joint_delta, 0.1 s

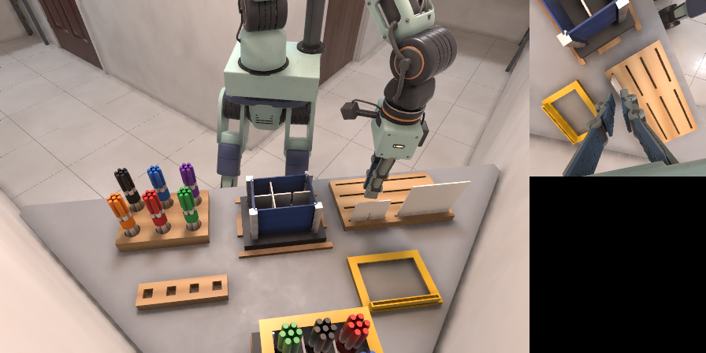R joints -21 32 18 102 -13 49 -44, 435 284 139, 0 0 -100, -100 1 0, 13. Torso joints 362. Base. Camera 887 119 625, -68 -9 -73, -13 99 0

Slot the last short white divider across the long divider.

R491518522486482498447500 B500500500
